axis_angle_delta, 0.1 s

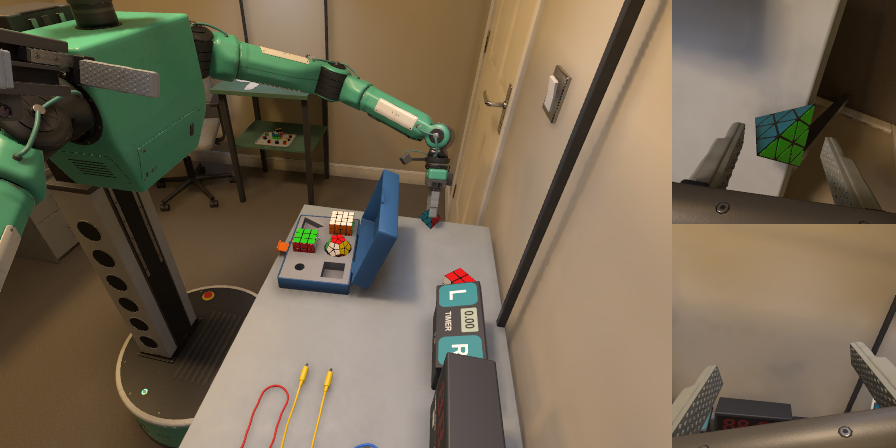R 439 -440 582, 100 -6 -7, -3 -93 36, 110. L 737 241 31, 3 -44 -90, -7 89 -44, 66. Base. Camera 680 -664 660, -19 77 -61, 97 23 -1

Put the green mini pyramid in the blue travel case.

right position: 0.0 0.0 0.0; rotation: -0.43 -0.90 0.04 0.1
left position: 0.0 -0.2 -0.3; gripper: 6.2
base: 0.0 0.0 0.0
